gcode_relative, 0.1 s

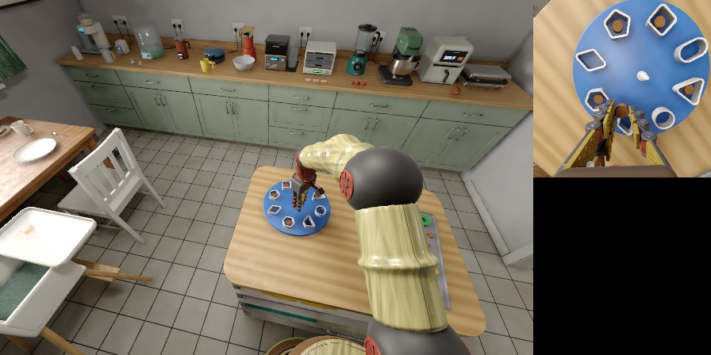R 610 265 127, 0 -1 -100, 87 -50 1, 23. Base. Camera 53 221 915, 62 22 -75, 33 -94 0

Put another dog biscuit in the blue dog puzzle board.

G91 G1 X-2.3 Y23.2 Z-2.8 A0.1 B-0.1 C-0.9 S20.6
